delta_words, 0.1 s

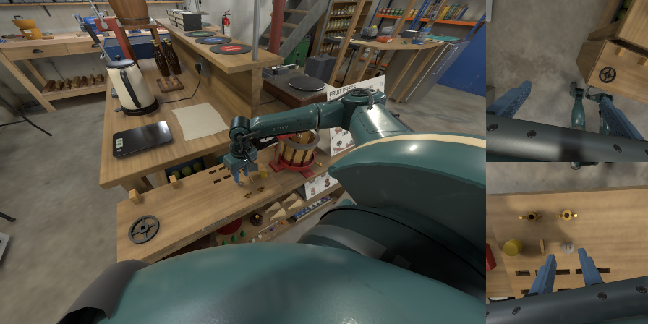R -7 480 386, 0 100 0, -78 0 -63, 36. L -532 149 98, 0 100 0, 82 0 58, 110. Base. Head -35 46. Camera 557, 0 72 69, 100 0 0

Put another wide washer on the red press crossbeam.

R left 3 down 3 tipaway 0 L right 0 B500500500
